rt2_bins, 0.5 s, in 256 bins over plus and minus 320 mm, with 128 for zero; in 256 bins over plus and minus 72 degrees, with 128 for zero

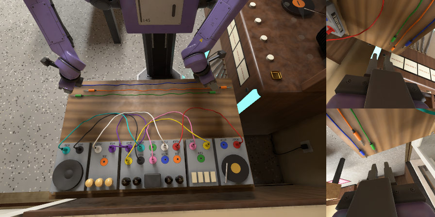R 427 -406 138, -5 -47 -88, 99 -17 4, 22. L 425 236 144, 9 58 -81, -98 -11 -19, 22. Base. Camera 798 -12 802, -37 2 -93, 3 100 2

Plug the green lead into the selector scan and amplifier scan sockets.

0 121 126 101 111 132 137 195 121 135 99 144 141 124 195 128 128 128
